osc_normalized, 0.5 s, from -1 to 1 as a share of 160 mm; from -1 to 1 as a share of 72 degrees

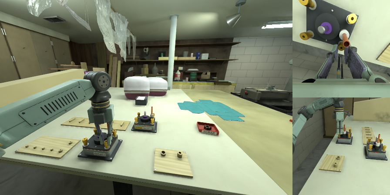R 630 -5 91, 0 0 -100, -21 -98 0, 17. Base. Camera 242 -35 377, 89 -36 -28, -37 -93 0

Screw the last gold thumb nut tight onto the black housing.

[0.000, 0.000, 0.000, 0.003, 0.002, -0.475, 0.87, 0.000, 0.000, 0.000]
